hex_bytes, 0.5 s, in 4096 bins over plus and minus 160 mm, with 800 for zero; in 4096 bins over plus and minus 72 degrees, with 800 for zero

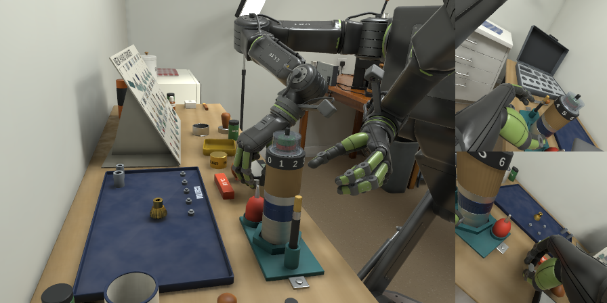R 70 311 666, -1 100 -1, -93 -1 -36, 9, tips 16 35 124, 24 59 124, 6 61 125, -10 43 56, -22 42 51. L 173 228 525, -88 39 -26, -29 0 96, 68, tips 15 -5 125, 24 -88 125, 7 -88 125, -10 -40 66, -21 -39 60. Base. Camera 350, 1 35 94, 100 -3 0

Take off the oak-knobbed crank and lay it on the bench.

800800898800800800FFF8008008008008008008008008008008008008008008008008008008008008004A6800800800800800800800800800800800800800800800800800800
